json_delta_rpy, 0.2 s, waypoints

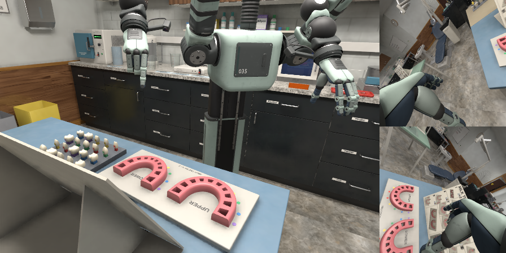R 380 -413 288, 0 0 -100, 100 -2 0, 59, tips 13 -9 104, 13 88 104, 5 37 62, -9 34 56. L 472 46 230, 0 0 -100, -100 0 0, 81, tips 13 10 103, 18 -89 104, 3 -89 105, -11 -90 102. Base. Camera 933 -408 395, -90 19 -39, 20 98 2

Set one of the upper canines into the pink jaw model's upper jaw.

{"right": {"position": {"x": -23.1, "y": -20.0, "z": -13.8}, "rotation": {"roll": 0.0, "pitch": 0.1, "yaw": -3.0}, "grip": 0.58, "thumb": {"thumb_x": 0.0, "thumb_y": 9.0, "thumb_z": 1.0}, "index": {"index_x": 0.0, "index_y": -10.0, "index_z": 1.0}, "middle": {"middle_x": -0.3, "middle_y": -0.5, "middle_z": 0.7}, "ring": {"ring_x": 0.0, "ring_y": 0.0, "ring_z": 0.5}}, "left": {"position": {"x": -0.1, "y": -0.2, "z": -0.1}}, "base": {"forward": -0.2, "left": 0.0, "turn_left": 0.0}}
